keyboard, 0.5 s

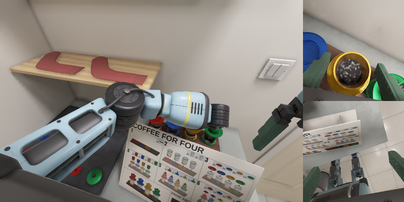R 254 205 101, 0 100 0, 92 0 -39, 110. L 219 463 419, 0 76 64, 100 0 1, 73. Base. Head 15 40. Camera 619, 0 64 77, 100 0 0

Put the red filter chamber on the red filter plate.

L> a60 r64 s46 k8 e4 z10
